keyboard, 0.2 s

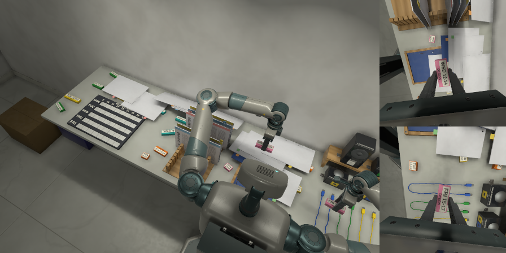R 746 1220 505, 0 100 0, 58 0 82, 35. L 414 1104 781, -1 100 0, 47 0 88, 35. Base. Camera 1387, 1 77 63, 100 -2 0

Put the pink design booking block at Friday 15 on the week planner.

R> a1 r5 w4 q2 x10 L> x10
